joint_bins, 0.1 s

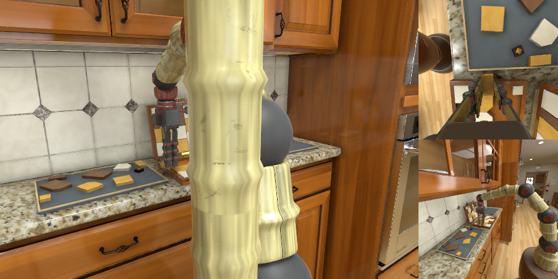R joints 30 13 20 75 1 72 -103, 569 -304 61, 0 1 -100, 95 -30 0, 26. Torso joints 28. Base. Camera -121 322 351, 61 -76 -23, -78 -63 -2

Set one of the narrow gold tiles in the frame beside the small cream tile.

132 138 125 117 129 132 124 41 128 128 128 128
